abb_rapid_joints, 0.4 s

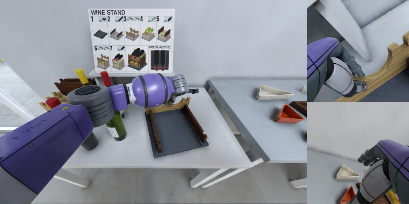R joints 118 102 -55 136 -119 90 -119, 387 -441 395, 32 -22 -92, 76 -52 39, 96, tips 15 -12 123, 21 106 124, 4 106 125, -13 107 122. L joints 103 0 -88 69 39 -78 81, 609 -97 97, 2 -1 -100, -99 -12 -2, 7, tips 16 -34 125, 21 -56 126, 4 -55 124, -13 -53 122. Torso joints 425. Base. Head 0 43. Camera 172 0 512, 73 0 -68, 0 -100 0
T_ROB_R: MoveAbsJ [118.4,101.9,-55.5,136.2,-118.6,90.1,-118.7], vmax, fine, tool0;
T_ROB_R: g_MoveTo 96.0;
T_ROB_R: Set_thumb [15.0,-12.0,123.1];
T_ROB_R: Set_index [21.1,105.6,124.2];
T_ROB_R: Set_middle [4.0,106.3,125.3];
T_ROB_R: Set_ring [-12.5,106.7,121.6];
T_ROB_L: MoveAbsJ [102.8,0.0,-88.4,68.5,39.3,-78.1,81.2], vmax, fine, tool0;
T_ROB_L: g_MoveTo 6.8;
T_ROB_L: Set_thumb [16.1,-33.8,124.5];
T_ROB_L: Set_index [20.8,-55.9,125.8];
T_ROB_L: Set_middle [3.9,-55.3,124.2];
T_ROB_L: Set_ring [-13.1,-53.4,121.7];
Set_torso [425.0];
Set_base [0.0,0.0,0.0];
Set_head [0.1,43.1];

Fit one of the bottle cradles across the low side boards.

T_ROB_L: MoveAbsJ [102.8,0.0,-88.4,68.6,39.3,-78.3,81.3], vmax, fine, tool0;
T_ROB_L: g_MoveTo 8.0;
T_ROB_L: Set_thumb [16.2,-32.9,124.5];
T_ROB_L: Set_index [20.9,-57.1,125.9];
T_ROB_L: Set_middle [3.9,-56.4,124.2];
T_ROB_L: Set_ring [-13.2,-54.6,121.8];
Set_base [0.1,0.0,0.0];
